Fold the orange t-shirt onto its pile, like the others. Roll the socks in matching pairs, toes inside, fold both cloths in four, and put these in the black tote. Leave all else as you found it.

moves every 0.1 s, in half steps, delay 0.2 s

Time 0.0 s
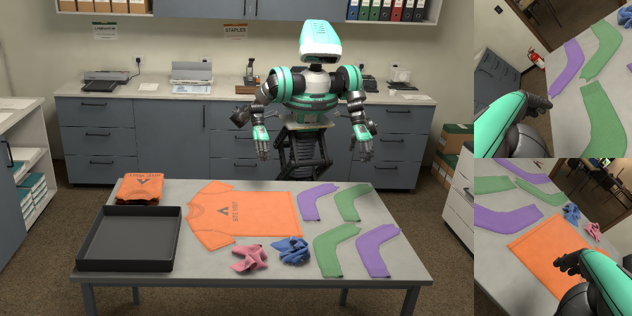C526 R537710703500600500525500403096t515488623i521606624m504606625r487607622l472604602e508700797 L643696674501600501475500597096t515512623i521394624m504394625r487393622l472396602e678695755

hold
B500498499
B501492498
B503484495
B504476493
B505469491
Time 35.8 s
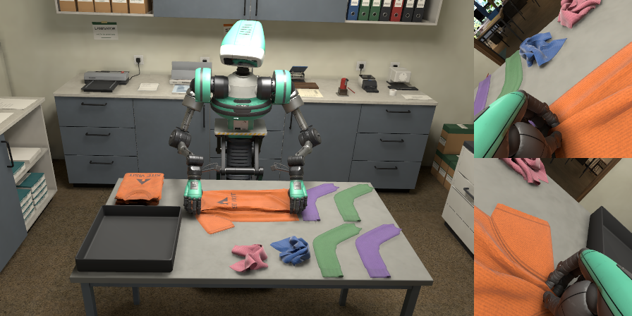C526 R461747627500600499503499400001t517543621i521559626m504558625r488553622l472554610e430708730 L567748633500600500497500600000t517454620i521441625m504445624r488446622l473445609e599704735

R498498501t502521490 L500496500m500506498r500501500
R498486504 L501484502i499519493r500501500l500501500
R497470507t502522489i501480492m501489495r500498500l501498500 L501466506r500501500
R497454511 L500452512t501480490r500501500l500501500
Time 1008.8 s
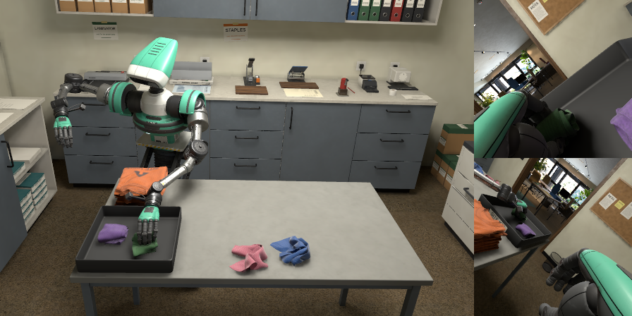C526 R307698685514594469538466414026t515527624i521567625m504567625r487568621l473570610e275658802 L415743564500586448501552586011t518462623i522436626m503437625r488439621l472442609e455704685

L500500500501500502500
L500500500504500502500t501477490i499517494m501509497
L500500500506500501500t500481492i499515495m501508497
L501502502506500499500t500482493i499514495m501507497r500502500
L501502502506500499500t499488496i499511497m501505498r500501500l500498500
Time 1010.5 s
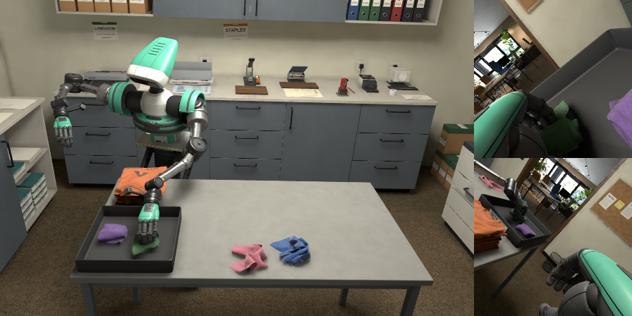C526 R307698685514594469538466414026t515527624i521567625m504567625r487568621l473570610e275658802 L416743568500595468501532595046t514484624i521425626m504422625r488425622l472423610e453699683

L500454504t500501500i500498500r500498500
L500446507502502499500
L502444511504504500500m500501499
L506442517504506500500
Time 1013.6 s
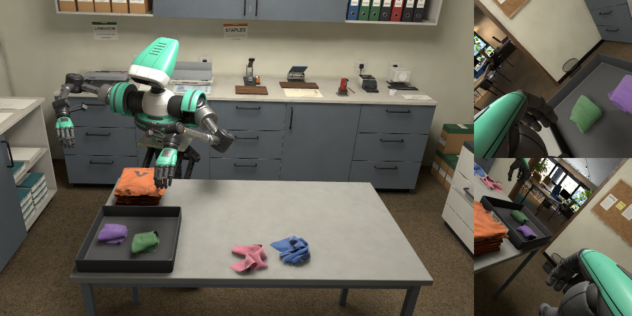C526 R312698683515594469539466415026t515527624i521567625m504567625r487568621l473570610e279658800 L433697599498599486517514598047t515484624i521422625m504422625r487421622l472419610e489689688

B496538514
B495543515
R503498501 B495548517
B494552519
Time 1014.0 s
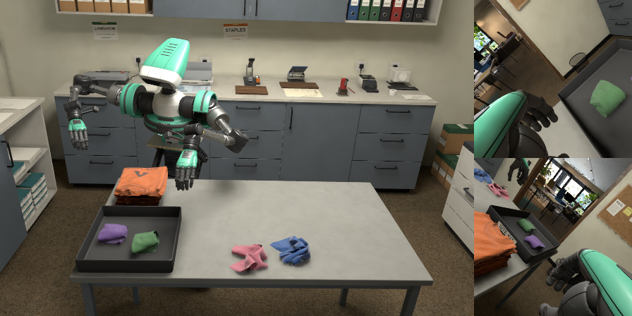C526 R329698678516594469542466416026t515527624i521567625m504567625r487568621l473570610e290658795 L453698597498599486513514598047t515484624i521422625m504422625r487421622l472419610e503689689

B494556520
B494559521
B494561522
B493562523
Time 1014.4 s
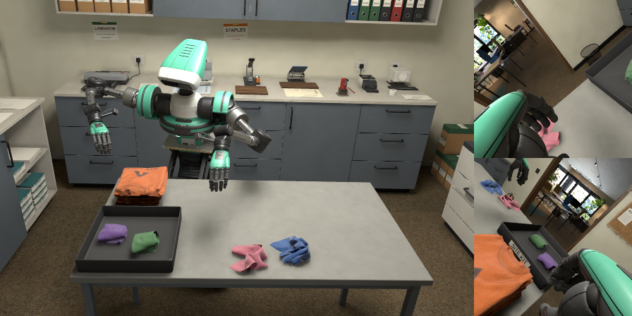C526 R363698669517594470548466419026t515527624i521567625m504567625r487568621l473570610e317658782 L491698597499599486507514599047t515484624i521422625m504422625r487421622l472419610e537689692

B493562522
B493562522
B493561522
B493559522
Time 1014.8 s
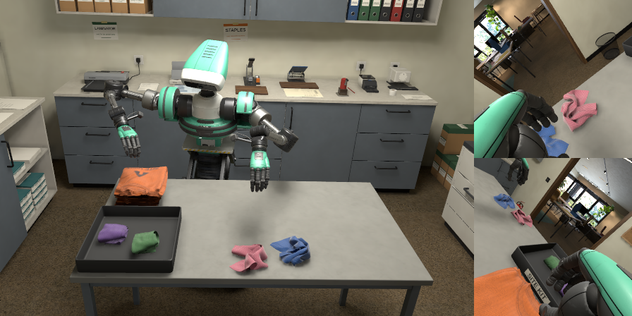C526 R397698663519594472553466422026t515527624i521567625m504567625r487568621l473570610e344658772 L530698599500599486500514599047t515484624i521422625m504422625r487421622l472419610e569689697

B494556521
B495553519
B495550518
B495545516
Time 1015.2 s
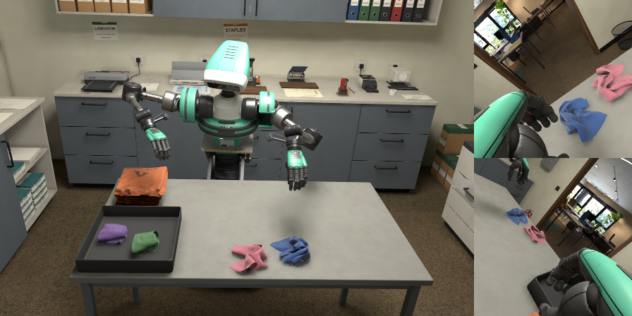C526 R425698659521594473557466425026t515527624i521567625m504567625r487568621l473570610e363658766 L562698603500599486495514599047t515484624i521422625m504422625r487421622l472419610e592689702

B496540514
B497534512
B497528511
B497522508
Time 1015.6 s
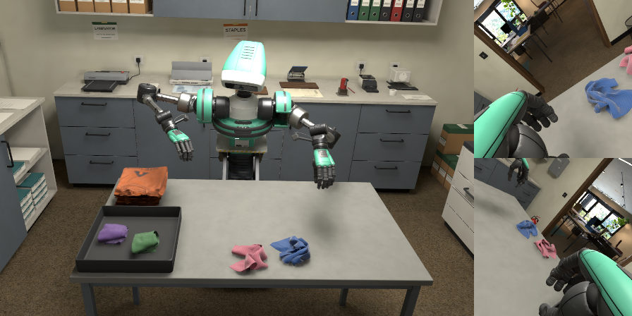C526 R452698657522594474561466428026t515527624i521567625m504567625r487568621l473570610e387658760 L591698608501599486490514598047t515484624i521422625m504422625r487421622l472419610e619689709

B498516505
B500509503
hold
hold
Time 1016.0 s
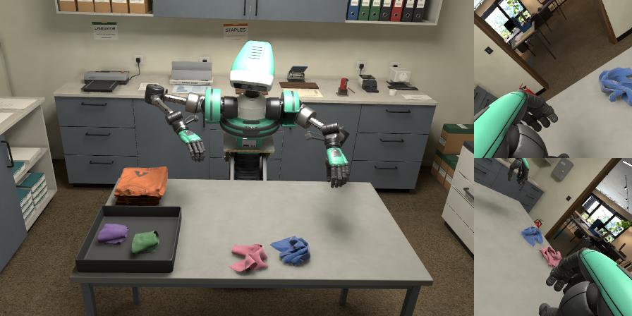C526 R461697657522594474562466430026t515527624i521567625m504567625r487568621l473570610e395658759 L601698611501599486488514598047t515484624i521422625m504422625r487421622l472419610e628689712

hold
hold
hold
hold
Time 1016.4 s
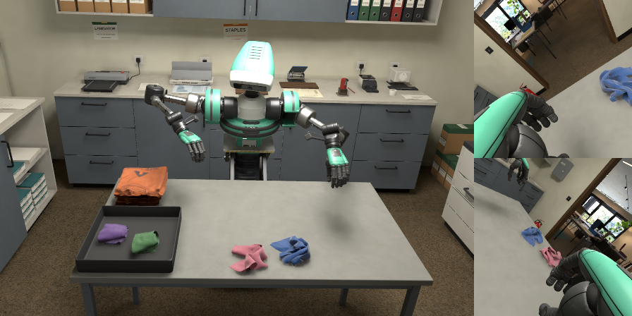C526 R460698656523594474562466430026t515527624i521567625m504567625r487568621l473570610e395658759 L600698610502599486488514598047t515484624i521422625m504422625r487421622l472419610e628689712

hold
hold
hold
hold
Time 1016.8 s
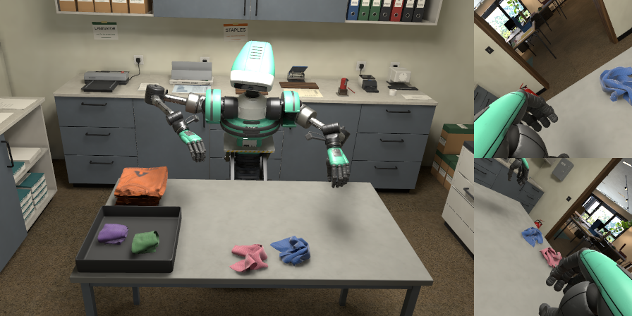C526 R461698656523594474562466430026t515527624i521567625m504567625r487568621l473570610e395658759 L601698610502599486488514598047t515484624i521422625m504422625r487421622l472419610e628689712

R506504501 L483508492497502499500t500498500i500501500r500502500l501502500
R508510502501500502500t500499500 L461518479493506500500t501493500i500503500m500502500r500505500l501505500
R510516501504498502500 L441528468491508501500t500496500i500504500m500505500l500503500
R513520502505498504500i500501500m500501500r500501500l500501500 L429534461487510501500t500493499i500504500m500503500r500505500l500505500
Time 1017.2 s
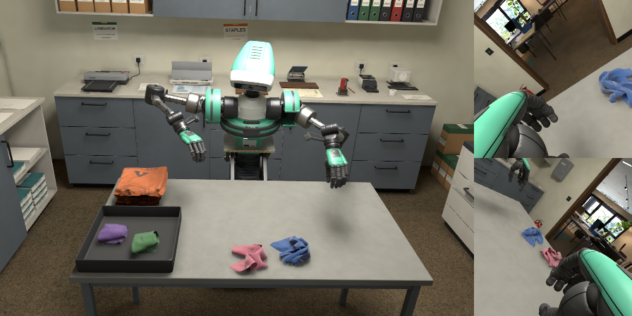C526 R462698657522594474562466430026t515527624i521567625m504567625r487568621l473570610e395658759 L598699609502599485489516598046t515483624i521423625m504422625r487422622l472421610e627689712

R514520501505498504500 L428536460486512499500t500499500i500501500r500502500l500500499
R515518502505498504500t500499500i500501500 L430536463486512499500t500497500i500505500m500505500r500505500l500503500
R514516503502498503500 L434536465484512500500t500498500l500504500
R513516502502498503500i500501500m500501500r500501500 L439536465485512502500t500497500i500505500m500505500r500505500l500505500
